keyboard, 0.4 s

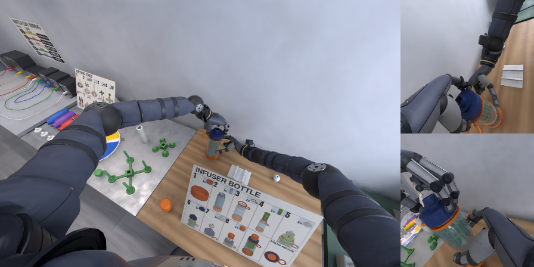R 95 659 491, -92 39 4, 4 0 100, 68, tips 17 4 125, 23 89 125, 6 85 125, -10 43 56, -22 42 51. L 81 562 487, -1 100 0, -95 -1 -31, 58, tips -3 -11 121, 27 -81 125, 9 -86 125, -10 -43 56, -22 -41 51. Base. Camera 752, 0 75 66, 100 0 0

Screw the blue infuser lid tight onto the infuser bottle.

R> d38 r16 s1 z22 thumb -1 -7 0 index 0 11 0 middle 0 13 0 ring 0 -3 8 little 0 -2 5 L> x13 thumb 9 -1 0 index -1 0 0 middle -1 1 -1
